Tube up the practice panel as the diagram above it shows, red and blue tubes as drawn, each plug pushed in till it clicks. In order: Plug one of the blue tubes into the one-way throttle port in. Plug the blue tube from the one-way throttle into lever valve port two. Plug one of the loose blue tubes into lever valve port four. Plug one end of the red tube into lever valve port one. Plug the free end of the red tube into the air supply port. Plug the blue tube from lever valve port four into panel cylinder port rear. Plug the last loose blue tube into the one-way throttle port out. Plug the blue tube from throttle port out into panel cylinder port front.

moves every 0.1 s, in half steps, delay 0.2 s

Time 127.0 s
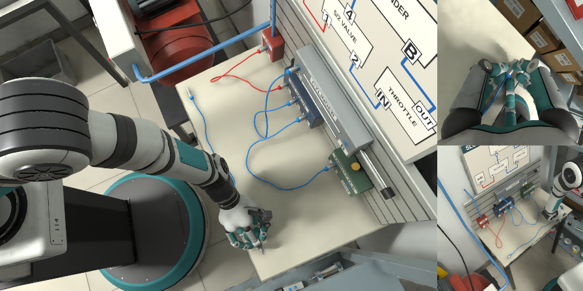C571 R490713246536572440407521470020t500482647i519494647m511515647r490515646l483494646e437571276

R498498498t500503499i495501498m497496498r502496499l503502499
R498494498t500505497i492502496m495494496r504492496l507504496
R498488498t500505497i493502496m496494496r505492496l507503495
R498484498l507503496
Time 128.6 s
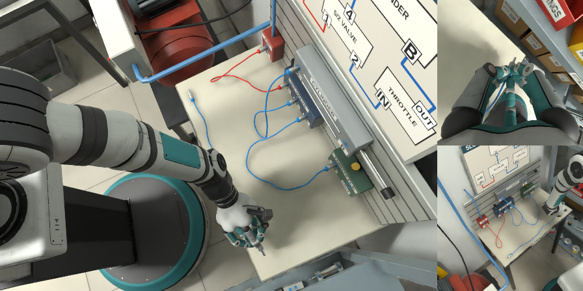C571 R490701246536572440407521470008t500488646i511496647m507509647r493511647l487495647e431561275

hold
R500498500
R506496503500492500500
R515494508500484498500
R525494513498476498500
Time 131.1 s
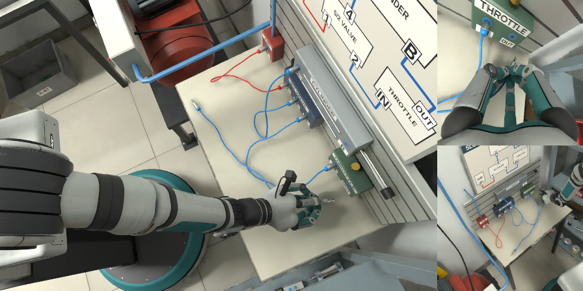C571 R528695267580558518504525403005t500490646i510497646m506508645r493510646l489495646e436566257

R523494510500482502500
R517494508500488502500
R512494505
hold
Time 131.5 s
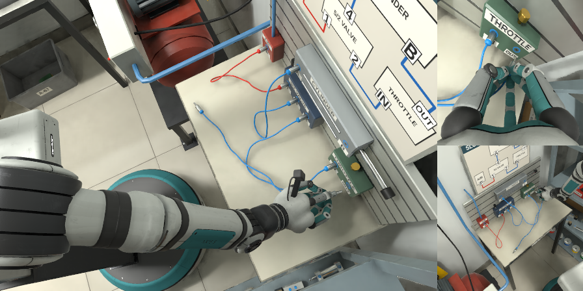C571 R534694270574559532521525405005t500490646i510497646m506508645r493510646l489495646e437568254

hold
hold
hold
hold
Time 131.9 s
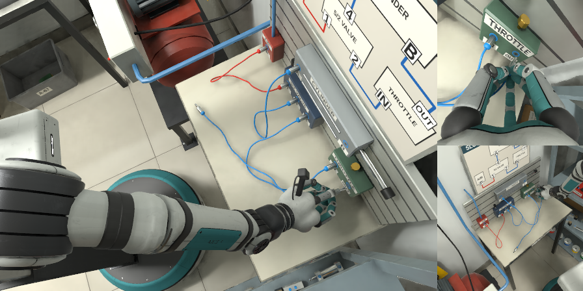C571 R536693271573560534523525406005t500490646i510497646m506508645r493510646l489495646e437569253

hold
R498500500
R502502502
R503502506
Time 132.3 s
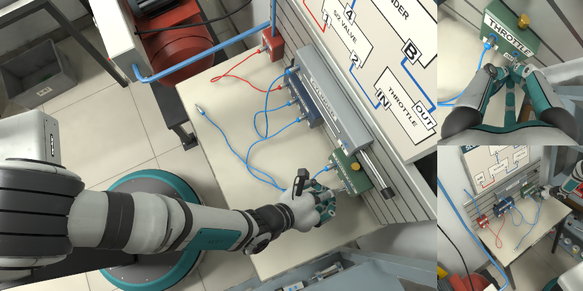C571 R536693271573559534523525406005t500490646i510497646m506508645r493510646l489495646e437569253

R503502506
R504500504
R504498502
R504498502
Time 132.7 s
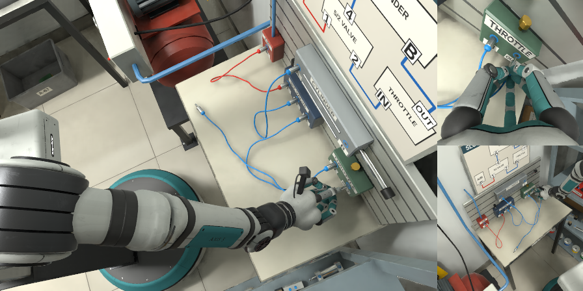C571 R537694272573559534523525406005t500490646i510497646m506508645r493510646l489495646e438570254

R506498503
R506498503
R506498503
R506498503
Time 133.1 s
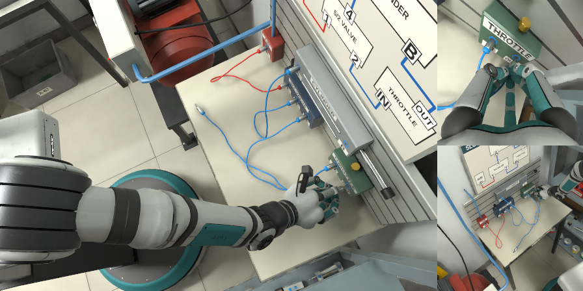C571 R538694273573559534523525406005t500490646i510497646m506508645r493510646l489495646e438570255

R506496503
R504496502
hold
hold
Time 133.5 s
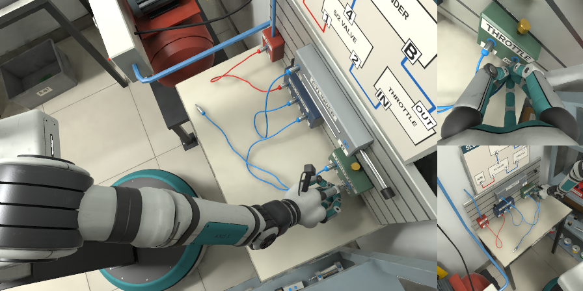C571 R539694273573560534523525406005t500490646i510497646m506508645r493510646l489495646e439571255

R510496503500498500500
R516496504500496500500
R519498506500496500500
R521498508
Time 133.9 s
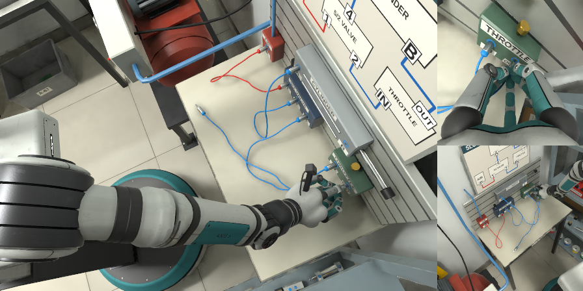C571 R540694273572560534524525406005t500490646i510497646m505508645r493510646l489495646e439571255

R523494510
R525494511
R525496511
R523496510
